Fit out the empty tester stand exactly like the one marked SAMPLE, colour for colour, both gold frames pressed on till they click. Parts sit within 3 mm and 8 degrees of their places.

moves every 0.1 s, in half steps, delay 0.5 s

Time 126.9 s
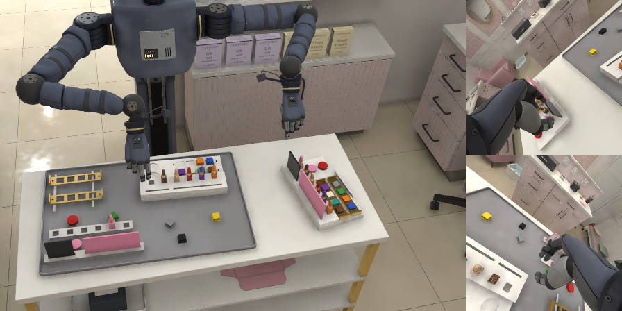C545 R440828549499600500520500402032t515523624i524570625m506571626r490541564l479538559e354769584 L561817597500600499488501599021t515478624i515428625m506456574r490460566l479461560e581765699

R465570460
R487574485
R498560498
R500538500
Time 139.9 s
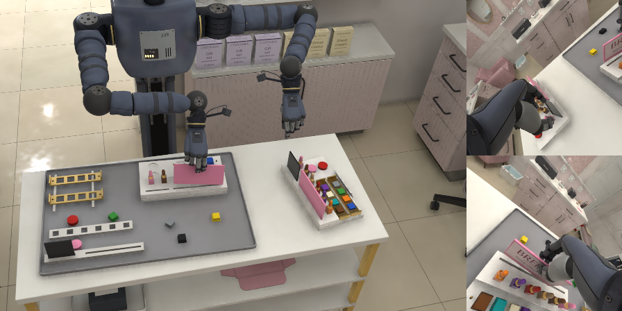C545 R488833566492599491517492402001t515538625i524555625m506554626r490542557l478541552e409774579 L562817597500600499488501599021t515478624i515428625m506457574r490460566l479461560e581765699

R500504502
R498506498505500497500
R499508494509500496500
R498508491509500494500
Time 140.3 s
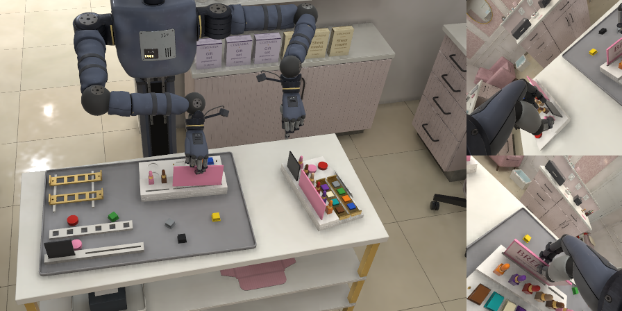C545 R488835566491599490523493403001t515538625i524555625m506554626r490542557l478541552e408775579 L562817597500600499488501599021t515478624i515428625m506457574r490460566l479461560e581765699

R495510493508500493500
R495514495505500495500
R495516497503500495500
R496510499
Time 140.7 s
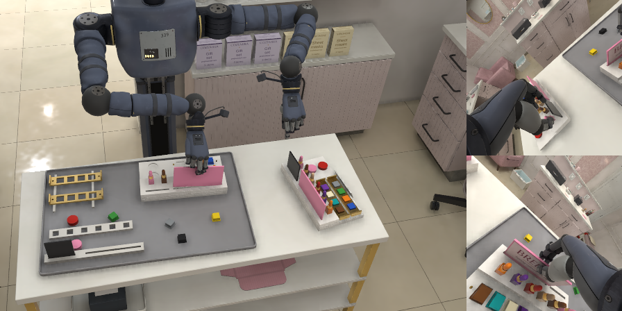C545 R488836566492599493523495403001t515538625i524555625m506554626r490542557l478541552e407776579 L562817597500600499488501599021t515478624i515428625m506457574r490460566l479461560e581765699

hold
Rt499508497
hold
Rt499506498i499498499m500497498
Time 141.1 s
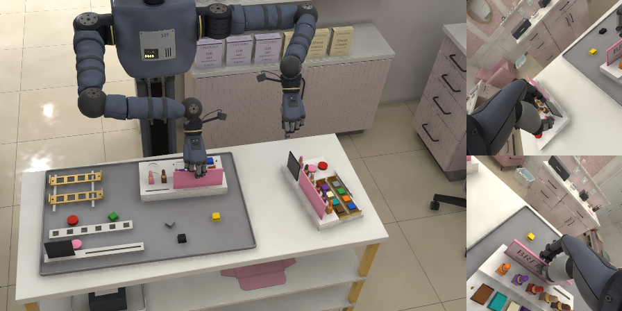C545 R488839565496600498523499403001t515538625i524555625m506554626r490542557l478541552e404778578 L562817597500600499488501599021t515478624i515428625m506456574r490460566l479461560e581765699

Rt500502500i500499500m500499500
Rt500499500i500501500m500501500
Rt500498500i500502500m500502500
Rt500497500i500504500m500503500
Rt500496500i500505500m500504500
Rt500491500i500510500m500511500r500499504l500499503
Ri500507500m500509499
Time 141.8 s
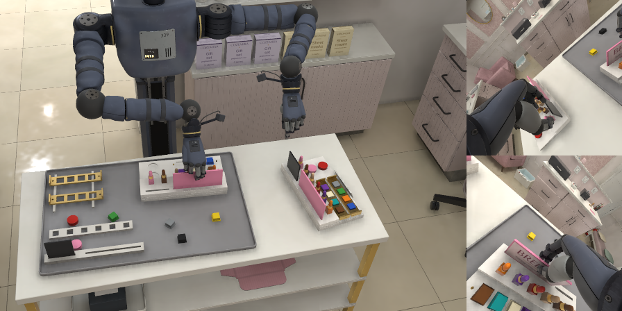C545 R488840565497600498523499403003t515537625i524556625m507554626r490542557l478541552e404778578 L562817597500600499488501599021t515478624i515428625m506456574r490460566l479461560e581765699

hold
Rr500500502l500500502
Rr500500502
Rr500500502l500500502
